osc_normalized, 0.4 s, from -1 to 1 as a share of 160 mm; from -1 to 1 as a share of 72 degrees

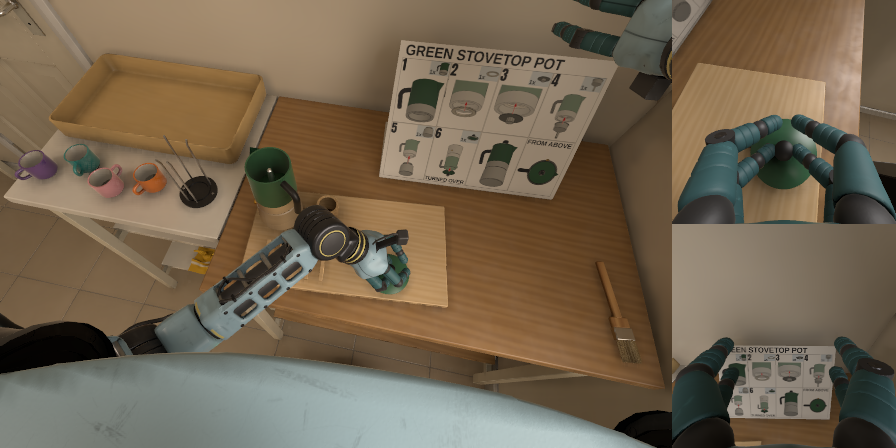R 559 -274 447, 94 0 -34, 0 -100 0, 105, tips 19 -60 131, 19 61 131, -19 60 131, -19 -60 131. L 361 -79 59, 12 -63 -76, -98 -18 0, 8, tips 19 15 128, 19 -10 127, -19 -16 129, -19 16 129. Base. Head 8 62. Camera 116 7 674, 46 7 -88, 14 -99 0

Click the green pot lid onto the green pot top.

[0.000, 0.000, 0.000, 0.000, 0.000, 0.000, -0.87, 0.000, 0.000, 0.000, 0.000, 0.000, 0.000, 0.000, 0.000, 0.000, 0.000, 0.000, 0.000, 0.025, 0.075, 0.283, 0.001, 0.001, 0.030, 1.00, 0.000, 0.023, 0.016, 0.000, -0.037, 0.024, 0.000, -0.023, 0.020, 0.000, 0.027, 0.019, 0.000, 0.000, 0.000, 0.000, 0.000]
